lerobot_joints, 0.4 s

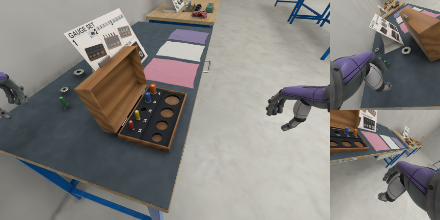R joints 50 87 -22 125 69 -59 32, 456 -325 964, 0 0 -100, 99 17 0, 41, tips 15 19 125, 21 75 125, 4 74 126, -12 75 122. L joints 96 93 -63 115 78 -60 26, 464 409 1003, 0 0 -100, -100 0 0, 36, tips 15 -21 124, 21 -72 125, 4 -73 125, -13 -73 122. Torso joints 406. Base. Head 0 46. Camera 175 0 1287, 70 0 -72, 0 -100 0
{"right_j1.pos": 50.4, "right_j2.pos": 86.9, "right_j3.pos": -22.5, "right_j4.pos": 125.2, "right_j5.pos": 68.9, "right_j6.pos": -58.9, "right_j7.pos": 31.6, "right_grip.pos": 42, "right_thumb_x.pos": 14.8, "right_thumb_y.pos": 18.8, "right_thumb_z.pos": 124.8, "right_index_x.pos": 20.8, "right_index_y.pos": 74.6, "right_index_z.pos": 125.5, "right_middle_x.pos": 4.4, "right_middle_y.pos": 74.1, "right_middle_z.pos": 125.6, "right_ring_x.pos": -12.4, "right_ring_y.pos": 75.1, "right_ring_z.pos": 121.9, "left_j1.pos": 95.6, "left_j2.pos": 93.4, "left_j3.pos": -62.7, "left_j4.pos": 115.1, "left_j5.pos": 77.8, "left_j6.pos": -59.8, "left_j7.pos": 26.0, "left_grip.pos": 38, "left_thumb_x.pos": 15.2, "left_thumb_y.pos": -20.9, "left_thumb_z.pos": 124.1, "left_index_x.pos": 20.9, "left_index_y.pos": -72.1, "left_index_z.pos": 125.3, "left_middle_x.pos": 3.7, "left_middle_y.pos": -72.6, "left_middle_z.pos": 124.8, "left_ring_x.pos": -12.5, "left_ring_y.pos": -72.7, "left_ring_z.pos": 121.7, "t1.pos": 406.0, "forward.pos": 0.0, "left.pos": 0.0, "turn_left.pos": 0.0, "pan.pos": 0.0, "tilt.pos": 45.8}

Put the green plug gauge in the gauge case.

{"right_j1.pos": 50.4, "right_j2.pos": 86.8, "right_j3.pos": -22.4, "right_j4.pos": 125.2, "right_j5.pos": 68.9, "right_j6.pos": -59.0, "right_j7.pos": 31.6, "right_grip.pos": 42, "right_thumb_x.pos": 14.7, "right_thumb_y.pos": 18.9, "right_thumb_z.pos": 124.8, "right_index_x.pos": 20.8, "right_index_y.pos": 74.6, "right_index_z.pos": 125.5, "right_middle_x.pos": 4.4, "right_middle_y.pos": 74.0, "right_middle_z.pos": 125.6, "right_ring_x.pos": -12.4, "right_ring_y.pos": 75.1, "right_ring_z.pos": 121.9, "left_j1.pos": 94.5, "left_j2.pos": 85.7, "left_j3.pos": -62.3, "left_j4.pos": 106.9, "left_j5.pos": 74.1, "left_j6.pos": -60.6, "left_j7.pos": 26.2, "left_grip.pos": 38, "left_thumb_x.pos": 15.3, "left_thumb_y.pos": -21.0, "left_thumb_z.pos": 124.1, "left_index_x.pos": 21.0, "left_index_y.pos": -72.1, "left_index_z.pos": 125.3, "left_middle_x.pos": 3.8, "left_middle_y.pos": -72.7, "left_middle_z.pos": 124.8, "left_ring_x.pos": -12.5, "left_ring_y.pos": -72.3, "left_ring_z.pos": 121.7, "t1.pos": 406.0, "forward.pos": 0.0, "left.pos": 0.1, "turn_left.pos": 0.0, "pan.pos": 0.0, "tilt.pos": 45.7}
